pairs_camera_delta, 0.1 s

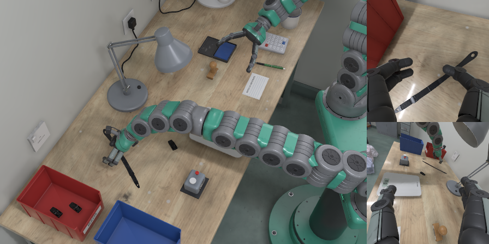R 191 -247 1712, -66 74 -7, -75 -66 2, 126, tips 0 -75 146, 12 74 147, -12 74 147. L -270 111 1669, -61 47 64, 11 -75 65, 56, tips 0 37 135, 12 -36 136, -12 -36 136. Camera 1502, -1 -57 -82

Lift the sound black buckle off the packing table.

R: position x=+0 y=+0 z=+0 | L: position x=-1 y=+4 z=+7 grip=+1 thumb thumb_x=+0 thumb_y=+0 thumb_z=+0 index index_x=+0 index_y=+0 index_z=+0 middle middle_x=+0 middle_y=+0 middle_z=+0
